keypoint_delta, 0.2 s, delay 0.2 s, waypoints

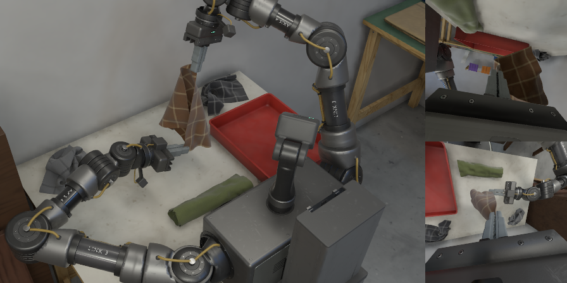R -17 821 1146, -21 94 -27, -58 -34 -74, 2. L -48 1071 1087, 79 31 53, -56 0 83, 2. Base. Camera 1212, 2 69 72, 100 -3 0

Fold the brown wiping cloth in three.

R500500499498498498502502506 L493498497505500494499500502 B501500500
